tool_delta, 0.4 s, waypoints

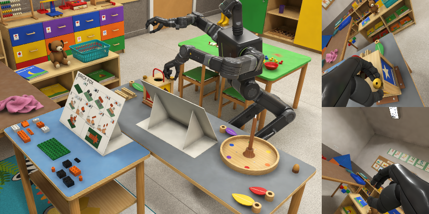R -66 742 2296, -77 64 -1, -64 -77 0, 26, tips 15 26 124, 24 67 126, 6 67 126, -10 41 66, -21 40 60. L 80 906 1899, 0 100 0, 84 0 -54, 28, tips 15 -26 124, 24 -68 125, 6 -68 125, -10 -40 64, -21 -39 59. Base. Camera 1812, 1 51 86, 100 -2 0

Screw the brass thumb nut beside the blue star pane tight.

R500500500500500500501t500500500i500500501l499500499 L500499500500500414501t500500500i500500500m500500500r500500502l500500501 B500500500
